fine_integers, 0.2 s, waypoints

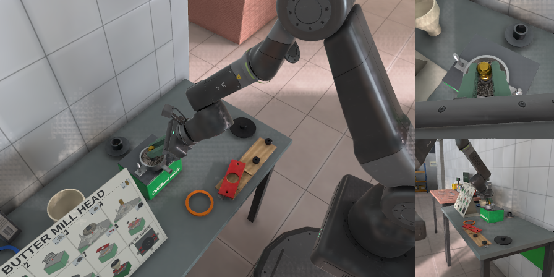R 664 89 146, 68 33 -66, 44 -90 0, 19. Base. Camera 284 481 868, 29 -55 -78, -87 -50 3
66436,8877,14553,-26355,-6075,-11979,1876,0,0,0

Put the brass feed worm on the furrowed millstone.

66454,8897,14263,-26363,-6082,-11979,39,18,17,0
